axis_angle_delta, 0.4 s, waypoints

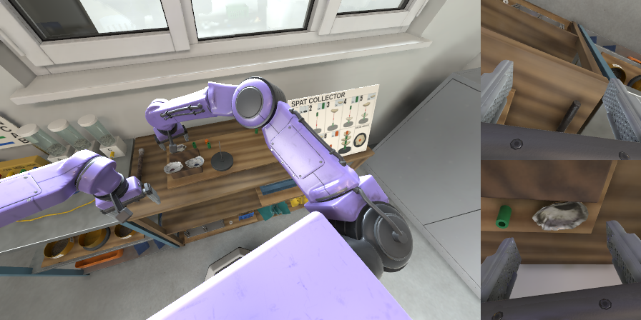R 665 -16 104, 34 2 -94, -5 100 0, 89. L 423 155 125, 0 0 -100, 0 100 0, 94. Camera 114 -35 620, 51 -29 -81, -48 -87 0

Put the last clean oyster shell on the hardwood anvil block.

right position: 2.3 -0.1 -5.1; rotation: 0.15 -0.03 0.99 0.7
left position: 0.0 0.0 0.0
